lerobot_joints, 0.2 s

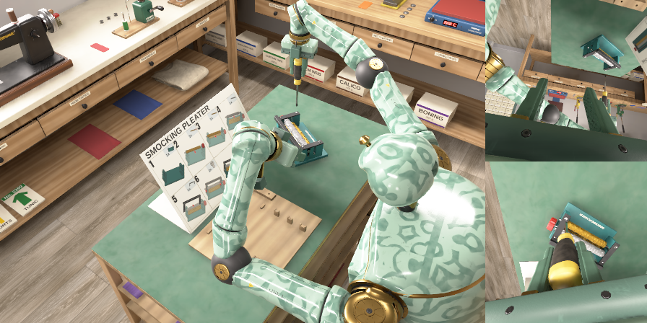R joints 132 41 -116 33 -125 136 -157, 580 -507 264, -1 -1 -100, -100 -8 1, 29. L joints 94 3 -28 101 147 -134 -132, 396 -42 363, -13 -72 -69, 99 -17 0, 50. Torso joints 248. Base. Camera 107 659 1097, 37 -60 -71, -87 -49 -4
{"right_j1.pos": 132.3, "right_j2.pos": 41.1, "right_j3.pos": -115.7, "right_j4.pos": 33.0, "right_j5.pos": -125.1, "right_j6.pos": 135.9, "right_j7.pos": -156.6, "right_grip.pos": 26, "left_j1.pos": 94.1, "left_j2.pos": 2.6, "left_j3.pos": -27.7, "left_j4.pos": 100.6, "left_j5.pos": 146.7, "left_j6.pos": -133.8, "left_j7.pos": -132.3, "left_grip.pos": 46, "t1.pos": 248.2, "forward.pos": 0.0, "left.pos": 0.0, "turn_left.pos": 0.0}

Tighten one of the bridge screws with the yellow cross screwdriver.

{"right_j1.pos": 131.8, "right_j2.pos": 41.6, "right_j3.pos": -115.1, "right_j4.pos": 33.8, "right_j5.pos": -125.0, "right_j6.pos": 135.1, "right_j7.pos": -155.2, "right_grip.pos": 0, "left_j1.pos": 94.1, "left_j2.pos": 2.7, "left_j3.pos": -27.7, "left_j4.pos": 100.7, "left_j5.pos": 146.7, "left_j6.pos": -133.7, "left_j7.pos": -132.4, "left_grip.pos": 46, "t1.pos": 248.3, "forward.pos": 0.0, "left.pos": 0.0, "turn_left.pos": 0.0}
